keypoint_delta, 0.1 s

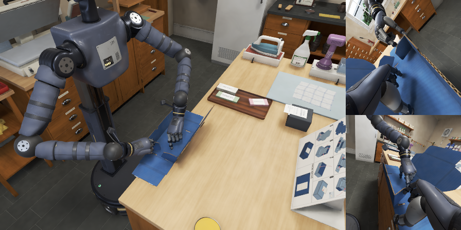R -141 863 706, 10 91 41, 88 -27 38, 41, tips 15 8 125, 15 84 125, 6 44 75, -10 40 66, -21 39 59. L 3 904 789, 18 98 -10, 46 1 89, 60, tips 11 5 124, 13 -97 125, 6 -44 73, -10 -41 65, -21 -39 58. Base. Camera 1799, -1 68 74, 100 1 0

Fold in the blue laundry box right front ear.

R500506531496501499504498502t500500500i500503500m500500500r500500500l499500500 L503514501496500501501502509t504499501i501500500m500500499r500500500l501500500 B500500500
